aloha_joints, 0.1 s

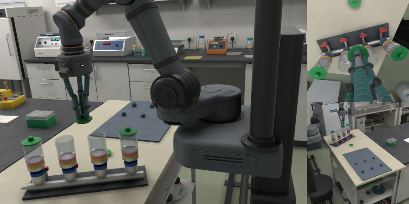R joints -54 65 17 101 -21 73 5, 485 61 238, 0 -1 -100, -58 -82 1, 14. Torso joints 769. Base. Camera -38 846 564, 32 -90 -31, -95 -31 -6
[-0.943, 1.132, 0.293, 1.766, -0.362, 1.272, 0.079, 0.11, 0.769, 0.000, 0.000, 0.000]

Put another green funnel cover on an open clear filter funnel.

[-0.949, 1.021, 0.310, 1.652, -0.395, 1.389, 0.142, 0.07, 0.769, 0.000, 0.000, 0.000]
